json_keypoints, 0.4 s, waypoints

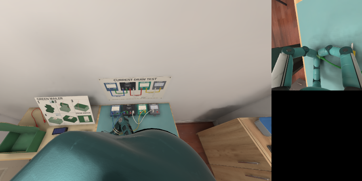R 45 253 12, -52 6 -85, 84 -10 -53, 9, tips 0 -9 133, 11 6 135, -14 8 136. Base. Head 31 54. Camera 92 39 886, 50 30 -81, 52 -85 0
{"arm": {"points": [107.6, 245.6, 114.0, 32.6, 254.0, 19.7, 56.7, 251.3, 4.5], "thumb": [0.0, -9.0, 133.0], "index": [11.0, 6.3, 135.2], "middle": [-14.0, 8.1, 136.2]}, "base": [0.0, 0.0, 0.000], "head": [0.549, 0.949]}

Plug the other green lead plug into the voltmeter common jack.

{"arm": {"points": [108.0, 245.2, 133.8, 36.2, 253.6, 37.4, 53.1, 251.7, 26.8], "thumb": [0.0, -6.6, 132.5], "index": [1.0, 1.4, 127.2], "middle": [-1.9, 2.0, 127.1]}, "base": [0.0, 0.0, 0.001], "head": [0.548, 0.949]}
